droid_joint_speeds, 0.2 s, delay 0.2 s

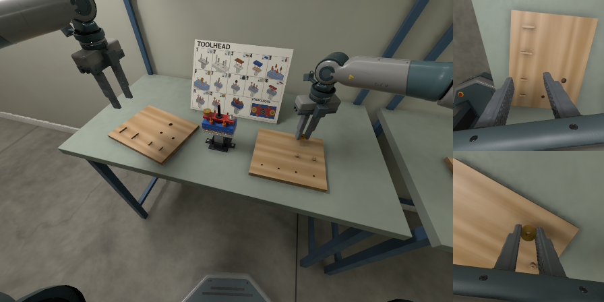R joints 97 43 -104 94 -86 80 -136, 645 -273 908, 0 0 -100, 12 -99 0, 25. L joints 107 50 -100 86 101 -94 112, 656 372 1047, 0 0 -100, 97 -24 0, 52. Torso joints 678. Base. Head 2 49. Camera 135 3 1399, 65 2 -76, 3 -100 0

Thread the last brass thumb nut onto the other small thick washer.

[0.21, -0.25, 0.14, -0.05, 0.23, 0.23, -0.16, 1.00, 0.00, 0.00, 0.00, -0.01, 0.00, 0.00, 0.00, 0.59, 0.000, 0.000, 0.000, 0.00, 0.00, 0.00]
